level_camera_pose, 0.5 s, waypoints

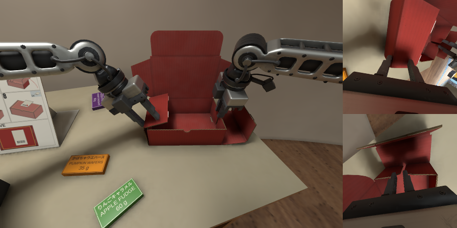R 166 302 353, -1 98 20, 3 20 -98, 18. L -68 280 293, 51 86 1, 86 -51 1, 44. Base. Head -10 42. Camera 378, 0 67 75, 100 0 0
R542575338499598520503520402018 L483570323551586501586449501044 B500500500 E500500

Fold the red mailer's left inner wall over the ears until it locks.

R542579339499598518502518402019 L484577324524597489597476501033
